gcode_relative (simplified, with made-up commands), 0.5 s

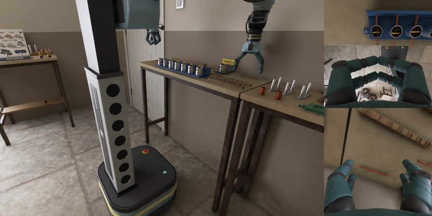R 536 -301 873, 0 0 -100, -40 92 0, 106, tips 19 -61 131, 19 61 131, -19 61 131, -19 -62 131. L 325 265 960, 0 0 -100, 0 -100 0, 0, tips 19 6 109, 19 -7 109, -19 -7 108, -19 6 108. Base. Camera -314 -755 1063, 51 74 -43, 82 -57 -1

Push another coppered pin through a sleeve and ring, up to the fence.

T1 G91 G1 X3.6 Y0.5 Z-14.2 A0.1 B-0.2 C-14.3 S105.7
